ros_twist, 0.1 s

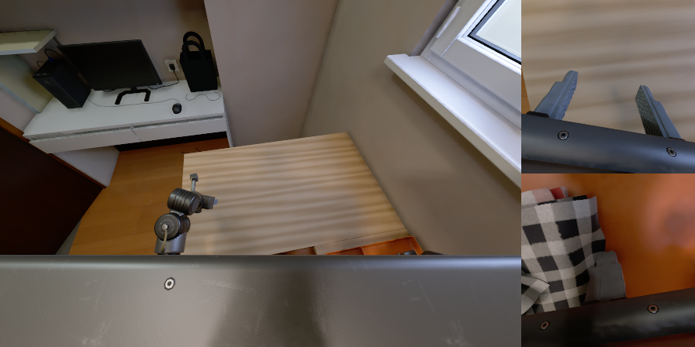R 161 -569 17, -2 -1 -100, 98 19 -2, 0. L 419 234 146, 42 -3 -91, -17 -98 -5, 70. Base. Head 0 58. Camera 119 0 845, 53 0 -85, 0 -100 0

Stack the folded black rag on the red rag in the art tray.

right_twist: {linear: {x: -0.020, y: -0.003, z: 0.000}, angular: {x: 0.00, y: 0.00, z: 0.00}}
right_gripper: {position: 0.004}
left_twist: {linear: {x: 0.000, y: 0.000, z: 0.000}, angular: {x: 0.00, y: 0.00, z: 0.00}}
left_gripper: {position: 0.070}
cmd_vel: {linear: {x: 0.000, y: 0.000}, angular: {z: 0.00}}
head: {pan: 0.00, tilt: 0.00}
